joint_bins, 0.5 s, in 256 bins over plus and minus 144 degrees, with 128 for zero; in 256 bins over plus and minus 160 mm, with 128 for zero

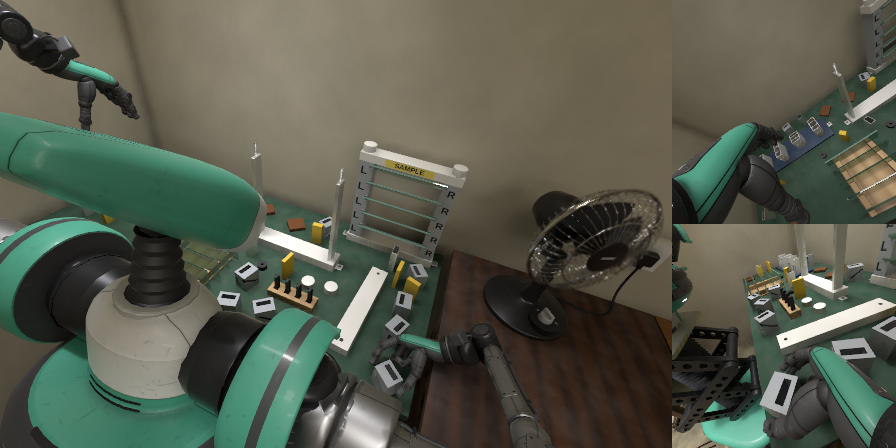R joints 89 96 -97 105 140 -80 -43, 309 -332 34, -66 36 -66, 56 82 -12, 70, tips 15 4 124, 24 89 125, 7 89 126, -10 40 64, -21 39 58. L joints 58 107 6 106 110 -96 17, 378 417 412, 0 0 -100, -100 0 0, 96, tips 15 12 123, 21 -106 124, 4 -106 125, -13 -107 122, -28 -104 102. Torso joints 140. Base. Camera -83 -297 721, 75 25 -62, 39 -92 10

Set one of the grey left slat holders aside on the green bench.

130 125 132 125 129 128 135 184 128 129 128 128 128 128 128 128 128 128 128 129 128 128 130 128 128 128 128 128 128 128 255 128 128 128 128 128 128 128 128 128 128 128 128 128 128 128 128 128 128 128
